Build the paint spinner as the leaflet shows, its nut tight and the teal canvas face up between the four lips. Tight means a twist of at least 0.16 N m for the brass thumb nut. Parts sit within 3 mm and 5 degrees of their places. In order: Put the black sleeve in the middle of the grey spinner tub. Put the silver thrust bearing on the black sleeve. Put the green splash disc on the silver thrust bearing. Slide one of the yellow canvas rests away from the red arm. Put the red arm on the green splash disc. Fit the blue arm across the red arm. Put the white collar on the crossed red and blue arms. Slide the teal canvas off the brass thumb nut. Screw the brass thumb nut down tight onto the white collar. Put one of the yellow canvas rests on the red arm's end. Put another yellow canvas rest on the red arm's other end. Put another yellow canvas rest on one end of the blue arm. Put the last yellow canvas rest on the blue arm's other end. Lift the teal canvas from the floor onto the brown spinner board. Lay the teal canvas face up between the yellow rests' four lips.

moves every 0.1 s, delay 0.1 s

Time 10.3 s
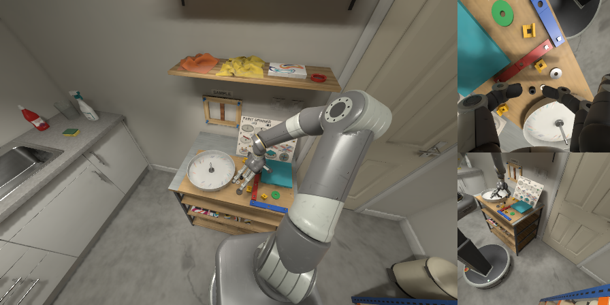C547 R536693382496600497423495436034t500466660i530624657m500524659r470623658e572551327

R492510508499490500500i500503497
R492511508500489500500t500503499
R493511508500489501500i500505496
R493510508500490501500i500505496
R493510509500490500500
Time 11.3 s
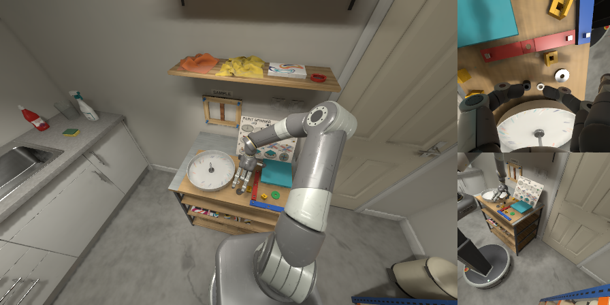C547 R528706391497600493455493411032t500471658i530624657m500527660r470624657e571566340

R492511508500489501500
R493511508500490500500
R493510508499490500500
R493509508500490500500
R494509507500491500500
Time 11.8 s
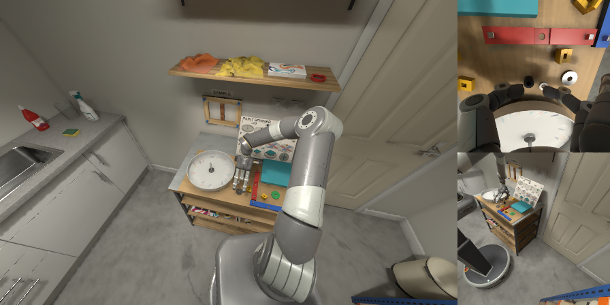C547 R524711396498600492475491404032t500471658i530624657m500527660r470624657e569573346

R496505504500495500500
hold
hold
hold
hold
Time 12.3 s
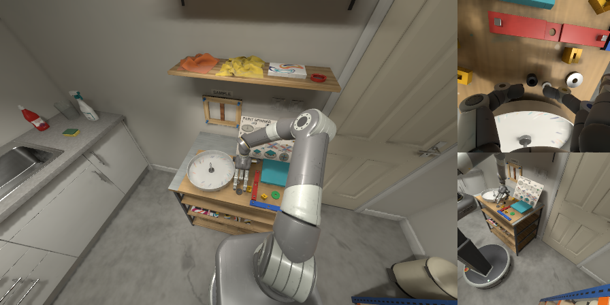C547 R522714398499600491483491402032t500471658i530624657m500527660r470624657e567576348

R500506500500499500500
R500511499
R500518499
R500521500
R499517500
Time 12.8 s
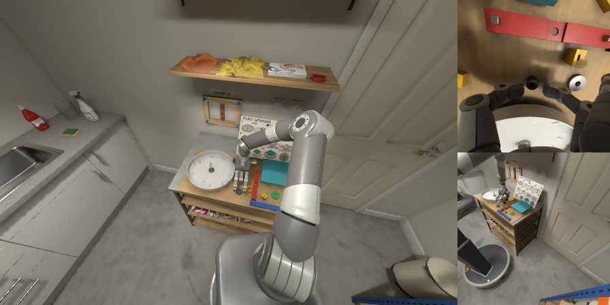C547 R522719398499600491484491402032t500471658i530624657m500527660r470624657e567579350

R500511500e502509503
R501505500
hold
R500500500
hold
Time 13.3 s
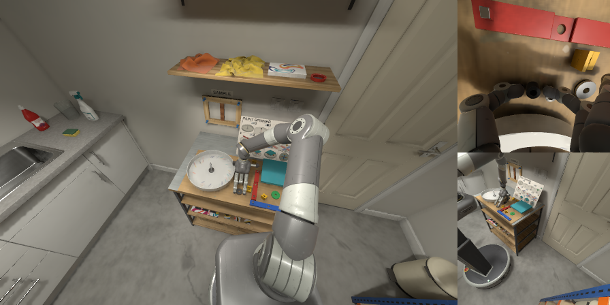C547 R522724398499600491484491402032t500471658i530624657m500527660r470624657e567583352

hold
R500501500t500504500m500496500
Rt500507500m500493500
Rt500502499i500499501m500497499r500499501
R500499499t500504498i500493506m500495497r500494505
Rt500505498m500492496r500493506
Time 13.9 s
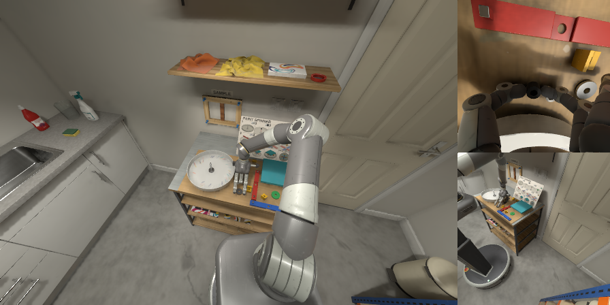C547 R522724398499600491484491402024t500475658i530624657m500522660r470624657e567583352

R500500500t500505498i500492506r500492506
Rt500505498i500492506r500492506
Rt500505498i500492506m500493498r500492506
R500499500i500492505r500492505
Rt500505498i500492505m500492498r500492505
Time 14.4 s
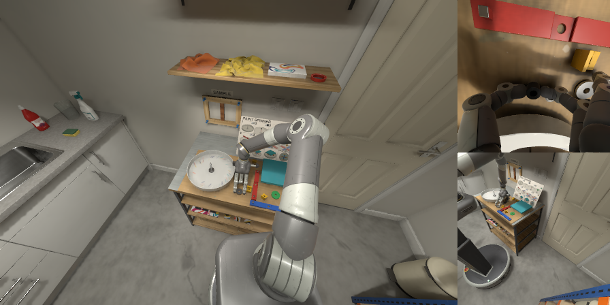C547 R522724398499600491484491402021t500476657i530613666m500521658r470613666e567583352

Rt500506498i500492505r500492505
Ri500492505r500492505
Ri500492505m500491497r500492505
Ri500494503r500491504
hold
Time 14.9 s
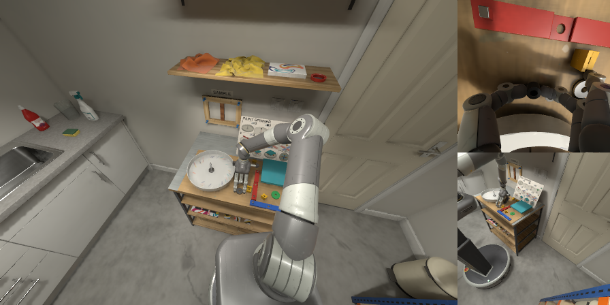C547 R522724398499600491484491402020t500477657i530602673m500521660r470602673e567583352

hold
Ri500496501m500491496r500496502
hold
Ri500495502
hold
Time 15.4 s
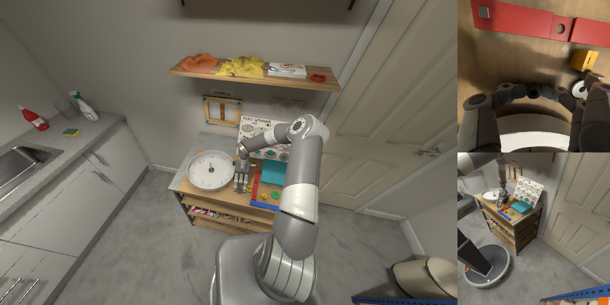C547 R522724398499600491484491402020t500477657i530598674m500521660r470598675e567583352

R500499501
R500493501
R500482500
R499468499
R494460501
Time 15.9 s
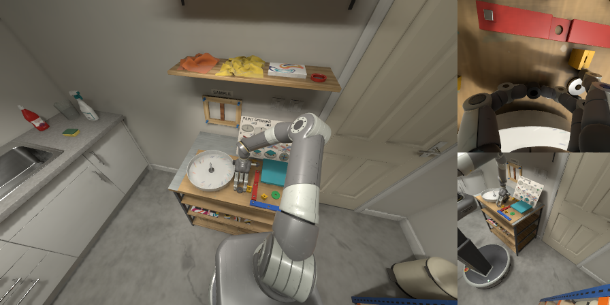C547 R522720397499600491484491402020t500477657i530595676m500521660r470595676e567581350

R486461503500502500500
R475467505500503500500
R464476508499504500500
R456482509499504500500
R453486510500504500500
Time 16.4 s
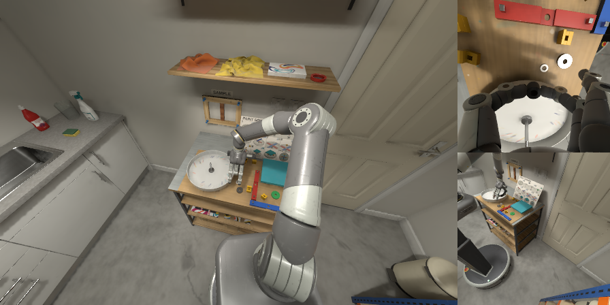C547 R512701400498600492480491402020t500477657i530594676m500521660r470595676e562570347

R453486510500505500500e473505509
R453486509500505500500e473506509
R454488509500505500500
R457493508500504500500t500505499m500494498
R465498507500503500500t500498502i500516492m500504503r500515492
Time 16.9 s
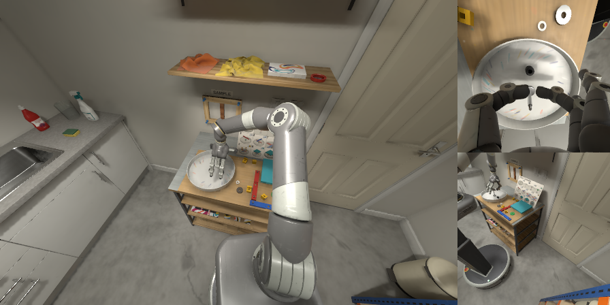C547 R485694405498600491471491405008t500481656i530594676m500513656r470595676e546573351

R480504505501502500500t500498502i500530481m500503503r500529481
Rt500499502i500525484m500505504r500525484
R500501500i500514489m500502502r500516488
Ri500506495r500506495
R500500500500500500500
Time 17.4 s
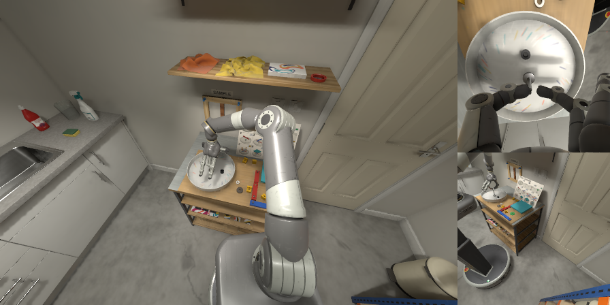C547 R476694407498600492468492406011t500481658i530621660m500516660r470622659e538576353

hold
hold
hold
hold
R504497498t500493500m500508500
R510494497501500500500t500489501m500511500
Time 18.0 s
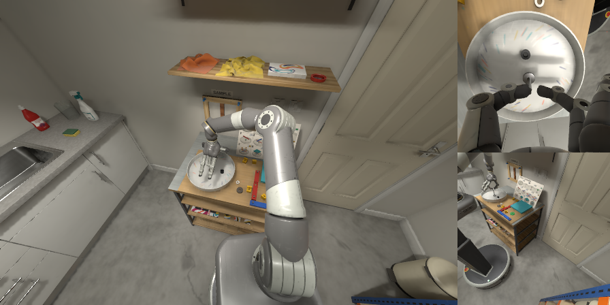C547 R476694407498600492468492406011t500481658i530625657m500516660r470624657e538576353

R520488494502500500500
R528483491502500499500t500494500
R535479490502500499500
R537478489503500499500
R536478489503500499500
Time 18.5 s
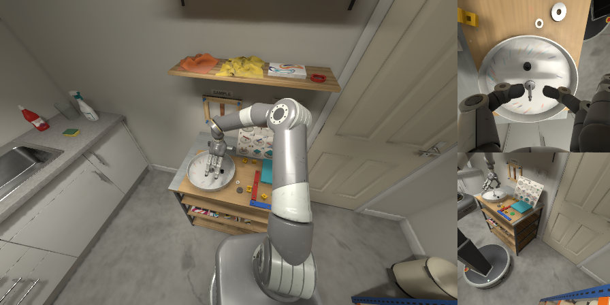C547 R488687404499600496468495406032t500471658i530625657m500527660r470624657e547565347

R533480490502500499500
R524486493501500499500
R515491496
R507496498
R502499500500500500500
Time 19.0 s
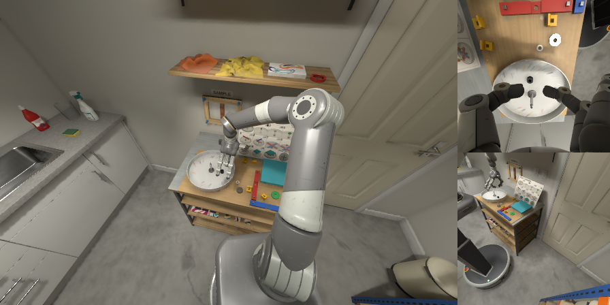C547 R503678399500600500468500405033t500471658i530625657m500527660r470624657e556554336

hold
hold
hold
R498505501500501500500
R495512503499503500500
